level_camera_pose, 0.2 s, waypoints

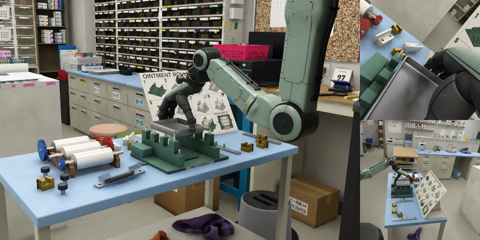R -5 306 1274, 0 100 0, -61 0 79, 115, tips 19 -27 140, 28 137 142, 6 137 143, -16 137 140. Base. Camera 420, 0 22 98, 100 -2 0
R499577569500600500439500579115t500500500i500500500m500500500r500500500 B500500500

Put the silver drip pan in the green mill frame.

R499578568500600499439501579115t498511503i500489504m500493501r500495502
